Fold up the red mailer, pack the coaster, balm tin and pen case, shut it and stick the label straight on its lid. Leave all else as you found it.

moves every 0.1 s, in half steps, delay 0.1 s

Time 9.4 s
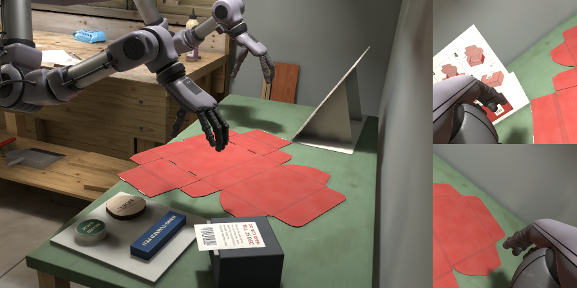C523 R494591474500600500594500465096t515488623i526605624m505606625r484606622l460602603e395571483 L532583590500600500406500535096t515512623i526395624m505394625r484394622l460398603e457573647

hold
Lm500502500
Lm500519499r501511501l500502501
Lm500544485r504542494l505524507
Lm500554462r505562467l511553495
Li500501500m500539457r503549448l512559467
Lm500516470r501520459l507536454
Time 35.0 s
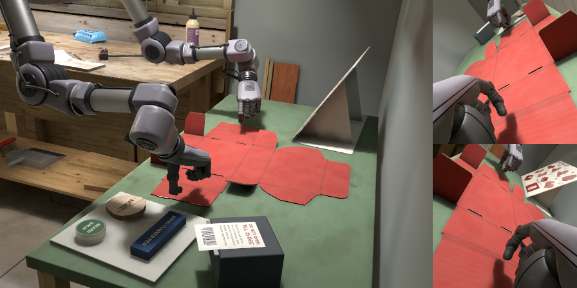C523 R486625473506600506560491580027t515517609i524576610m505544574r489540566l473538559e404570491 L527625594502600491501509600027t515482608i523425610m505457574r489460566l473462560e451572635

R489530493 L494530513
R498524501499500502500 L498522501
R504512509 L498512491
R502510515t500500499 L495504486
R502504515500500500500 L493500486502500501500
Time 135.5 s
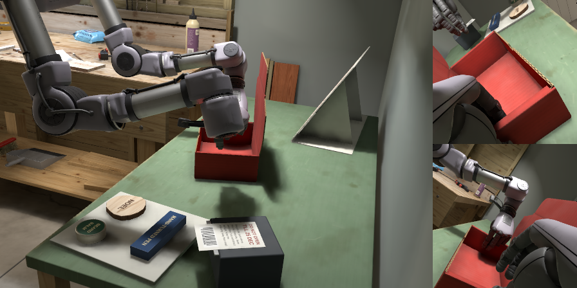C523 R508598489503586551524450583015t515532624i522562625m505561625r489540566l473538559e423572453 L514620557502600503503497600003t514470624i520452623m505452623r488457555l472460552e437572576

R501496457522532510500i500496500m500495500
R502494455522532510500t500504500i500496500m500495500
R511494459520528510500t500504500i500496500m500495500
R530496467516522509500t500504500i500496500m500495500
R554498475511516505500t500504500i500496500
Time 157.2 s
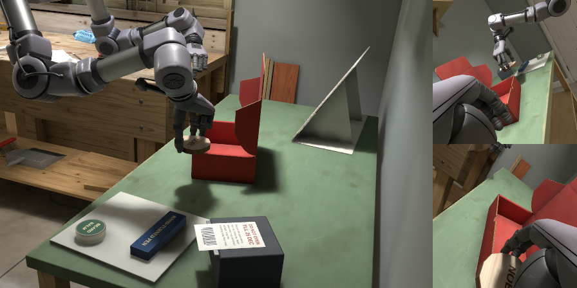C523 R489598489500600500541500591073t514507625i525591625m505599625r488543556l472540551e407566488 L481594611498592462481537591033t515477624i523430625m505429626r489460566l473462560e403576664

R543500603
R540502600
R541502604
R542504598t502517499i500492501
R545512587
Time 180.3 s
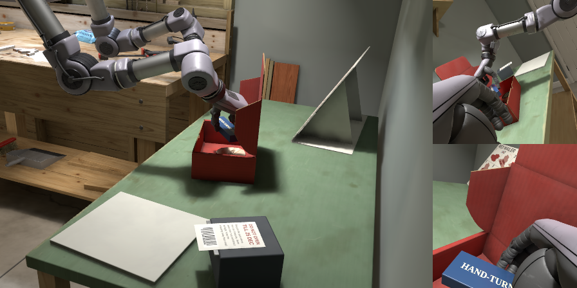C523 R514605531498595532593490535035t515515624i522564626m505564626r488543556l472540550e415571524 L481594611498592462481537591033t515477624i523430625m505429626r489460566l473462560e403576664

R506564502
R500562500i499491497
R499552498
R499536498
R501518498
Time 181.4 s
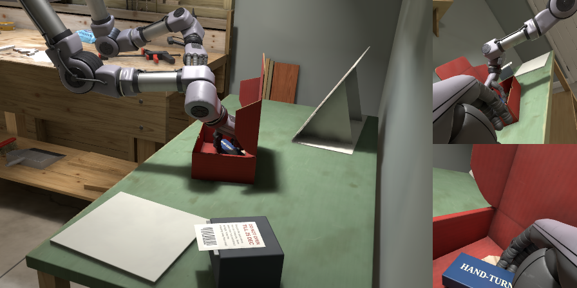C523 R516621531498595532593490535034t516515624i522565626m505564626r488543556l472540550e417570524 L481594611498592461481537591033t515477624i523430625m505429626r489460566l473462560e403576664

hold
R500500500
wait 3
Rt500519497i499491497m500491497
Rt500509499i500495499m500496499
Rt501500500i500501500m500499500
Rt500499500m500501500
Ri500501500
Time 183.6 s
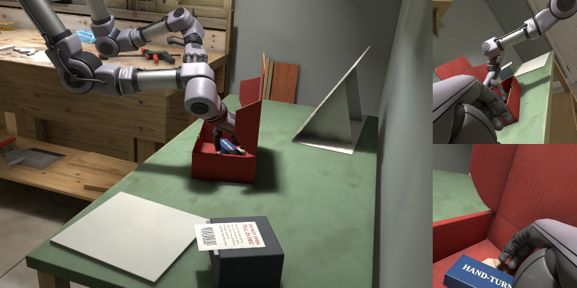C523 R515616531498595532593490535053t515512625i523580626m505580626r489540566l473538559e416570524 L481594611498592461481538591033t515477624i523430625m505429626r489460566l473462560e403575664

R486426490502500499500t500503500i500496500m500496500
R474428474505500497500t500506500i499493500m500492500
R460442454509500496500t500509500i499490500m500490500
R452452440511500497500t500511500i499494500m500494500
R446458432514502495500t500510500i499494500m500494500
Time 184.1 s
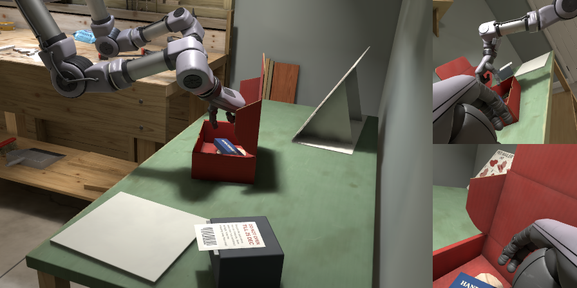C523 R509598525501593536593486534036t515520625i523571626m505571626r489540566l473538559e409574515 L481594611498592461481538591033t515477624i523430625m505429626r489460566l473462560e403575664

R444460429514502493500t500501499i500497499m500497499
R444460429514500493500t500506498i499493498m500493498r500500499l500500499
R446460430514500495500t500502500i500498500m500498500r500500501l500500501
R460470448511500497500t500503500i500499500m500499500r500500501l500500499
R481486476t500508498i500497499m500497499r500500498l500500498
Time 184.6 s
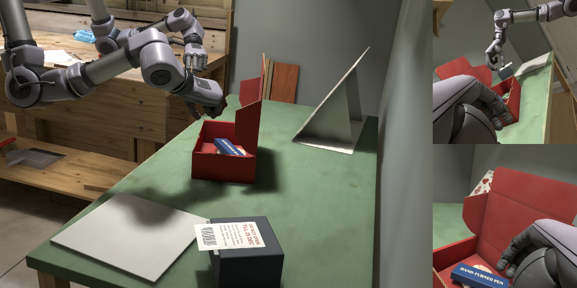C523 R494587507506589546592478531021t515528624i522565625m505564625r489540566l473537560e392572488 L481594611498592461481538591033t515477624i523430625m505429626r489460566l473462560e403575664

Rt500500501i500501500m500501500r500500501l500500501
Rt500502500i500499500m500499500r500500499l500500501
Rt500496501i500502501m500503501r500500501
B503497494
B509490479
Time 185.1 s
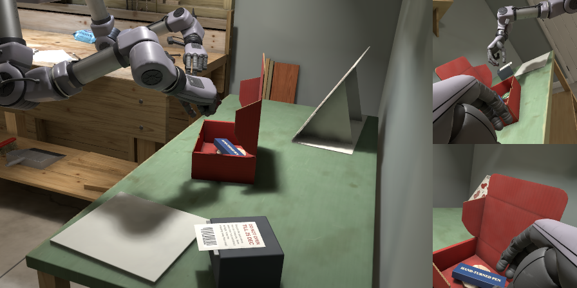C523 R493586505507588548592477530019t515530624i522564625m505564625r489540565l473538559e391571486 L481594611498592462481537591033t515477624i523430625m505429626r489460566l473462560e403575664

B517481461
B522474450
B523472447
B519477455
B512486471
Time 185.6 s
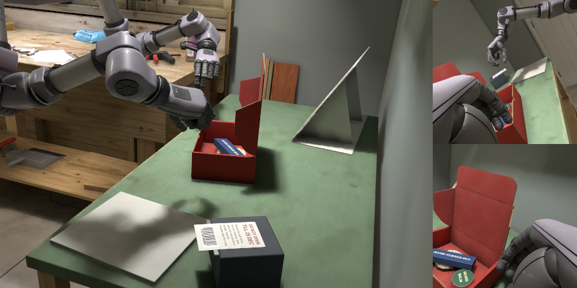C523 R488586474514588546596476516022t515529624i522565625m505566625r489540566l473538559e383571470 L492594579492592462495538593033t515477624i523430625m505429626r489460566l473462560e425576643

hold
hold
hold
hold
hold
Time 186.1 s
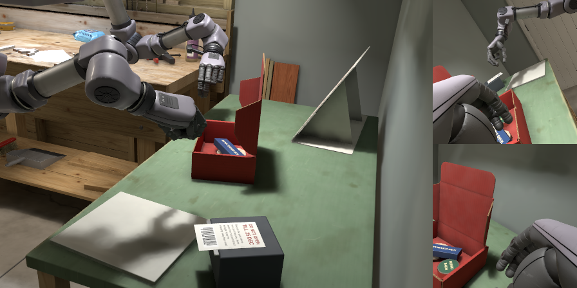C523 R485586468515588546596477512022t515528624i522565625m505566625r489540566l473538559e382571469 L494594574491592463498537593033t515477624i523430625m505429626r489460566l473462560e427575641

hold
R533474507508502502500t500498500i500502500m500501500 L523516469500504494500
R569446514515504504500t500495500i501505500m500505500 L543530439501508490500
R587430515519504505500t500494500i501506500m500506500 L551534425501510488500
R582434520519504505500m500504500 L541538439505510489500t500499500i500501500m500503499
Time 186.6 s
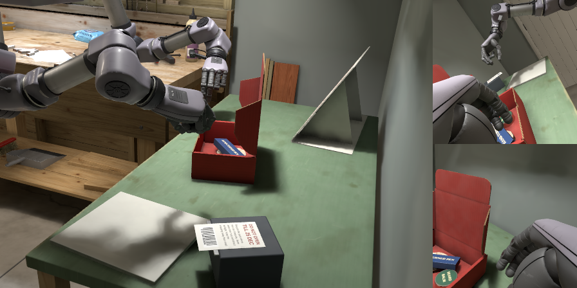C523 R495579470515584552597477509028t515525624i522568625m505569625r489540566l473538559e396569472 L500598565494593463504538593033t515477624i523430625m505429626r489460566l473462560e432578625

R579438521519506505500 L523546461508506492500t500496500i500504500m500504499
R582436520520506503500 L512550478514502495500t500499500i500501500m500501500
R580436519518506503500 L503554490518500496500t501491498i500504499m500504499r500500499l500500499
R577438521517506505500 L500552494517500498500t501500500i500501500m500501500r500501500l500500499
R568446533515506504500 L499536496513500499500t500498500i500503500m500504500r500500501l500500501
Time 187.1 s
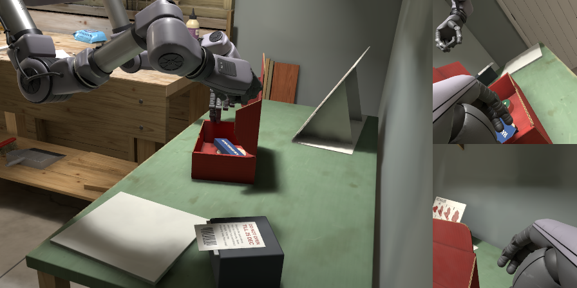C523 R516561476514574566598481501034t515522624i523571625m505571625r489540566l473538559e420559476 L504611558497596473509527596023t515471623i522433625m505434625r489460566l473462559e433577610

R551458551514506504500 L501516498509500498500t500499501i500503501m500504501r500500501l500500501
R525476575510508503500 L498508499509500498500i500504500
R508486593508508502500 L498508499t500497500i500504500m500505500
R501496598506506500500 L500506500506500500500t500496500i500505500m500506500
R500502591505506497500t500501500i500499500m500499500 L500508500509500498500i500504500m500505500
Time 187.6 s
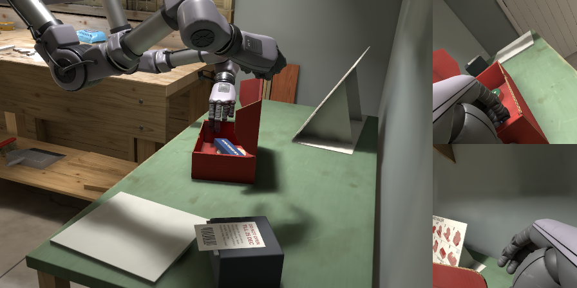C523 R526553494516567572598484493034t515522624i523571625m505571625r489540566l473538559e427560493 L504616557498598480510520598016t515470624i522438625m505440625r489460566l473462560e433577606

R502512569502504492500t500504500i500496500m500495500 L499514496509500498500t500496500i500505500m500505500
R504522549499502487500 L497522495511500499500t500501500i500505500m500506500
R505526536498500485500t500504500i500496500m500495500 L496524493513500499500i500505500m500506500
R504526532499500487500t500503500i500496500m500497500 L493530494515500500500i499505500m500501499
R501518519500500492500t500503500 L492528498t500491498i500503499m500504498r500500503l500500499
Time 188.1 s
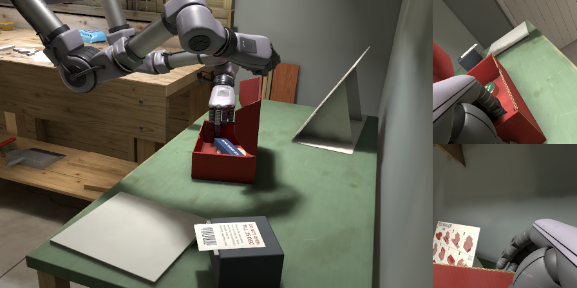C523 R527557510524565572596475490025t515527624i522567625m505566625r489540566l473538559e423564508 L505619557501599489510510599008t515470625i521446625m505448626r489460561l473462560e431577600

R498512508t500503499m500498499 L491526502505500505500t502476492i499509495m500510494r500499503l500500498
Rt501513496i499494498m500493497r500500499l500500498 Lt504463483i499515492m500516490r500499501l500500497
Rt502525491i499487496m500487495r500500497 Lt505460480i499516491m500517489r500499500
Rt504533484i499482493m500483492l500500497 Lr500499499l500500498
Rt503523488m500487494r500501497 Li499515492r500500499l500500498
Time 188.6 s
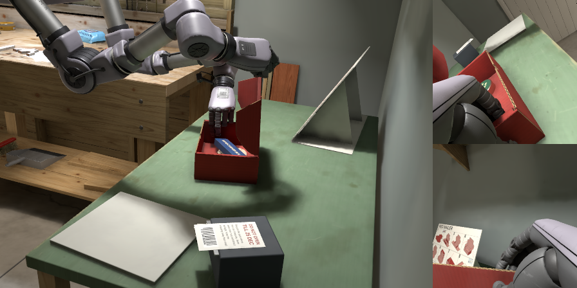C523 R528558511527565571595471490000t516545619i522559623m505557622r489540561l473538558e423565509 L505619556502600493510507599003t515468624i521449624m505450624r488457558l473462557e431577599

R497508503t503520489i499485494m500487494r500501497l500500498 Ll500500498
Rl500500498 Lr500501499l500500498
Rt503521489i499484494m500486494r500501497l500500498
Rt503522489i499483494l500501498 Ll500499498
Rm500485493r500501498l500501498
hold
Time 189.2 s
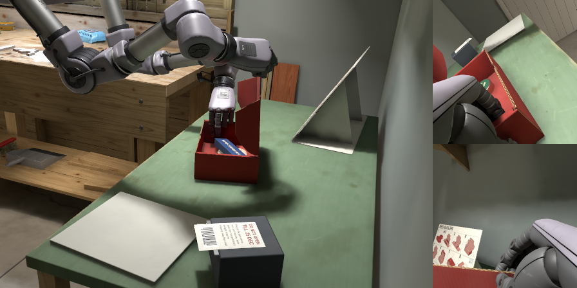C523 R528558511527564572595471490000t516546619i521558624m505556623r488543557l473538554e423565508 L505620556501600494511506599003t515467624i521449623m505450624r488456556l473462553e432576599

Ri499483492l500501498 Ll500499498
R495510503499498496500 L491522502499498504500
R493512504499498481500
R491512504498498470500 L491524504
R491512504499496467500 L491524504499498504500
R491514504499496467500
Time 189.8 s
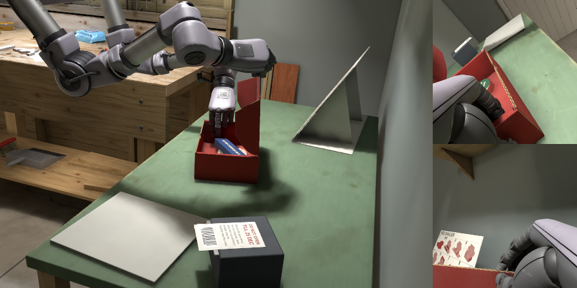C523 R527558511536560571589456492000t517546619i521558624m505555623r488543556l472539551e417568507 L505620556501600494510506599003t515467624i521449623m505450624r488456556l472461551e432576599

R489514503497498466500
R486516505497498466500
R484518506499498465500t501521488i498480491l500501499
R482522506499498465500
R480526505499498467500
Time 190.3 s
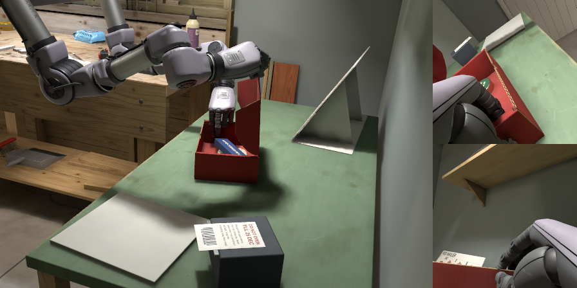C523 R525559511553547571570429495000t518547619i522560625m505554623r488543556l472540551e409573504 L505620556501600494510505599003t515467624i521449623m505450624r488456556l472461551e432576599

R480530505497498466500
R480536505497500464500
R480544505499500465500t501520488i498479491
R478550504499498467500
R480554505496498468500 L489524501499500504500
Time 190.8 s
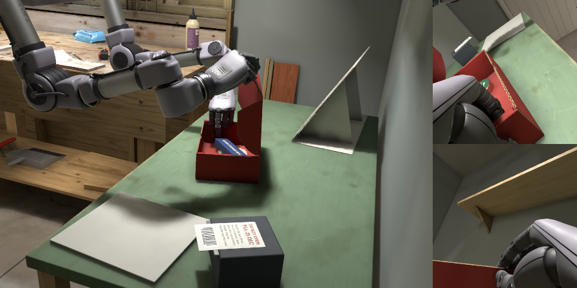C523 R521563511566529570543410496000t518549618i522561625m505556624r488543556l472540550e402575498 L505620556501600494510505599003t515467624i521449623m505450624r488456556l472461551e431576599

R486550505496500468500
R491550504499498467500t503521488i499482493m500482491
R495552503498498468500
R504550501499500473500t504524486i499485494
R510550503498500477500
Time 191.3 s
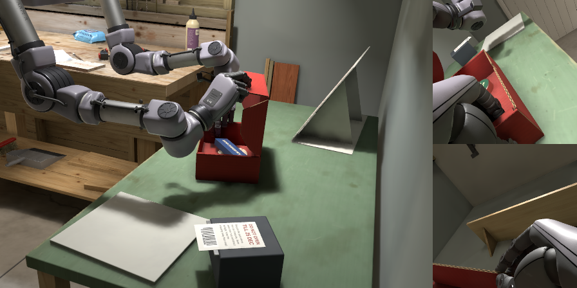C523 R519573511571511569516401499000t516545620i521557624m505558625r488543556l472540550e407572493 L505620556501600495510505599003t515467624i521449623m505450624r488456556l472461551e432576598

R508540502498498483500t506526484i499487495m500480489
R501524502
hold
hold
hold
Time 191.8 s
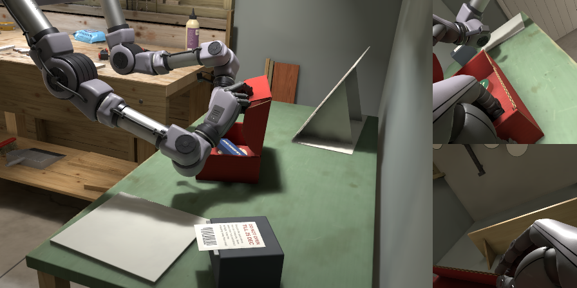C523 R521578511572500569501400499000t514545620i521557624m505561625r488543556l472540550e420563489 L505620556501600495510505599003t515467624i521449623m505450624r488456556l472461551e432576598

R491498502498498514500t504516492i499493497m500487494
R485484502500498525500t500501500i500499500m500499500 Lt504464484i499514494m500515492l500499500
R480476499501500527500t500499500i500501500m500501500 L491518504495498505500t502483495i499506498m500507497
R481470493502500523500 L493510504491498504500t500501500i500500499m500501500r500500501l500501500
R479468486503500521500t500499499i500500499m500501500 L495502503489496503500i500500499m500500499r500499500l500501500
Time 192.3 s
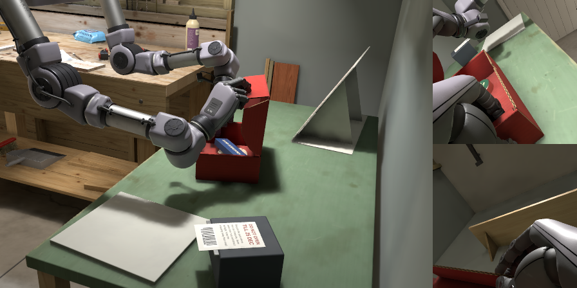C523 R519575511571509570514401499002t514543621i521558625m505562625r488543556l472540550e409571492 L505619557501600494510506599004t515468624i521449624m505449624r488456556l472460551e432576599

R475470477501500519500t500499500i500500499m500502500 L495494503489496503500i500500499m500500499r500499500
R473474470500500516500t500496500i500503499m500505500 L499486504489496503500t500500499i500499500m500499499r500500499
R474476466498500514500t500493502i500503500m500502500r500499504l500499503 L503478503489498501500t500501499i500499500m500499499r500501500
R482480468495496517500t500489503i501507501m500504500r500499505l500499504 L503456505485498502500t500504500i501493501m500494500r500501501l500500501
R489488470489494524500t500486503i501509501m500506500r500498506l500499504 L496428507481498501500t500507500i501488501m500485500r500503505l500501504
